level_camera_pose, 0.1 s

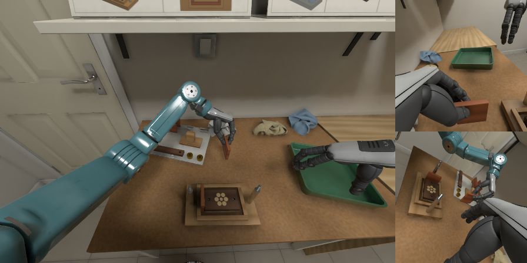R 316 307 162, 0 100 0, -81 0 58, 96, tips 15 -12 123, 21 106 124, 4 106 125. L 107 366 336, 18 84 -51, -94 1 -33, 4, tips 11 -38 123, 23 -55 125, 5 -59 126. Base. Head 11 43. Camera 499, 0 68 73, 100 0 0
R579577291500600500419500558096t500500500i500500500m500500500 L527592334518584449406501467004t500500500i500500500m500500500 B500500500 E500500

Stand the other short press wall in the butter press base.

R579577290 L530591327511584446402500480000t509473488i497517492m500513494
